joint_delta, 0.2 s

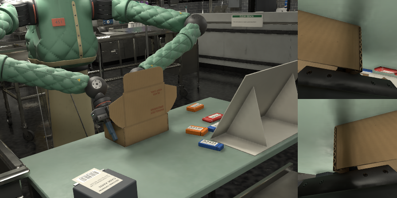R joints 75 29 -103 97 39 -57 72, 838 -1 27, 55 14 -82, -26 97 -1, 9. L joints 74 44 -103 108 33 -71 96, 786 202 28, 56 15 -82, -26 97 0, 9. Torso joints 766. Base. Camera 1934 -335 504, -88 38 -28, 41 91 -6

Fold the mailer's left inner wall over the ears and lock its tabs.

R487497498490465517513497 L488494493492462505519497 T496 B500500500
